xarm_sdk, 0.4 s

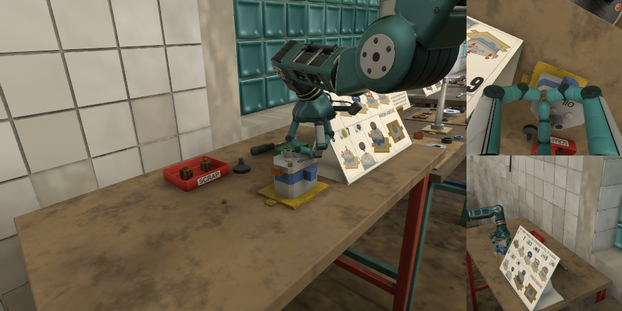R 514 -172 90, 0 0 -100, 3 100 0, 11, tips 0 -15 135, 11 6 135, -11 7 135. Base. Camera 67 351 346, 79 -51 -34, -56 -82 -8
arm.set_servo_cartesian([514.5, -172.0, 90.2, 179.9, -0.3, 178.4])
arm.set_gripper_position(61)
arm.move_thumb(0.0, -15.3, 135.4)
arm.move_index(10.8, 6.2, 135.1)
arm.move_middle(-11.3, 6.5, 135.1)
base.move(0.0, 0.0, 0.0)

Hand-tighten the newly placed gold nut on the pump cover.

arm.set_servo_cartesian([514.9, -171.6, 89.4, 180.0, 0.0, 133.7])
arm.set_gripper_position(0)
arm.move_thumb(0.0, -10.7, 133.9)
arm.move_index(5.2, 2.9, 131.8)
arm.move_middle(-5.7, 3.2, 132.0)
base.move(0.1, 0.0, 0.0)
